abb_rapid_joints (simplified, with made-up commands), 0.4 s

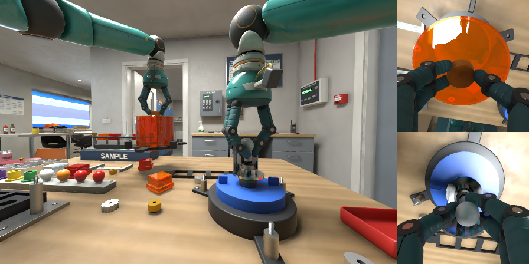R joints 118 38 -72 93 99 -95 -35, 467 13 119, 1 -1 -100, -45 89 -2, 3, tips 0 -10 143, 12 11 145, -12 9 145. L joints 126 66 -84 57 -75 103 -48, 609 332 227, 0 0 -100, 37 -93 0, 25, tips 0 21 145, 12 -21 146, -12 -23 146. Torso joints 412. Base. Camera 185 28 162, 95 31 -3, 31 -95 0
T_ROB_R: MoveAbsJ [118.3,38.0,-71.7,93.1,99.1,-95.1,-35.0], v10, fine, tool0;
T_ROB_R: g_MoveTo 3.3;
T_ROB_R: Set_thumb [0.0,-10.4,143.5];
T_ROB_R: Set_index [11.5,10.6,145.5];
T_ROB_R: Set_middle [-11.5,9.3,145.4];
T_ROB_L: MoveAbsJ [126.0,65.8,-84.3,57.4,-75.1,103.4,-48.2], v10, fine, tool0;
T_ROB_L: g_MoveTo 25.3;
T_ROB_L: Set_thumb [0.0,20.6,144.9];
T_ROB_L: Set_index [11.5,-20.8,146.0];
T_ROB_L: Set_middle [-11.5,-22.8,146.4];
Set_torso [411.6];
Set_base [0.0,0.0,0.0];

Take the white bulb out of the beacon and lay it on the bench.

T_ROB_R: MoveAbsJ [119.3,38.1,-70.8,92.6,100.2,-96.3,-35.0], v40, fine, tool0;
T_ROB_R: g_MoveTo 0.0;
T_ROB_R: Set_thumb [0.0,-3.6,141.5];
T_ROB_R: Set_index [11.5,2.6,142.9];
T_ROB_R: Set_middle [-11.5,2.5,143.4];
T_ROB_L: MoveAbsJ [126.0,65.7,-84.3,57.4,-75.1,103.5,-48.2], v10, fine, tool0;
T_ROB_L: g_MoveTo 10.4;
T_ROB_L: Set_thumb [0.0,0.0,136.1];
T_ROB_L: Set_index [11.5,-5.0,140.2];
T_ROB_L: Set_middle [-11.5,-5.9,140.5];
Set_base [0.0,0.1,0.0];
